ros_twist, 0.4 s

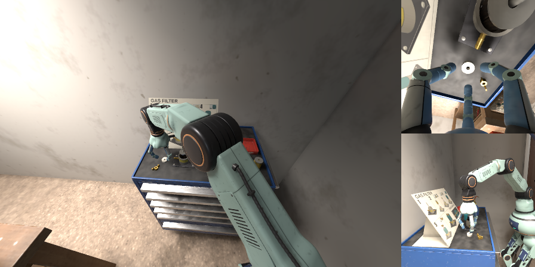R 546 300 48, 0 0 -100, -92 39 0, 53, tips 0 -35 147, 30 17 147, -30 17 147. Base. Camera 55 195 589, 75 -14 -65, -18 -98 0

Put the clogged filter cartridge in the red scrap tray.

twist: {linear: {x: -0.032, y: -0.138, z: 0.181}, angular: {x: 0.00, y: -0.01, z: 0.00}}
gripper: {position: 0.053}
thumb: {thumb_x: 0.000, thumb_y: 0.000, thumb_z: 0.000}
index: {index_x: 0.000, index_y: 0.000, index_z: 0.000}
middle: {middle_x: 0.000, middle_y: 0.000, middle_z: 0.000}
cmd_vel: {linear: {x: 0.000, y: 0.000}, angular: {z: 0.000}}
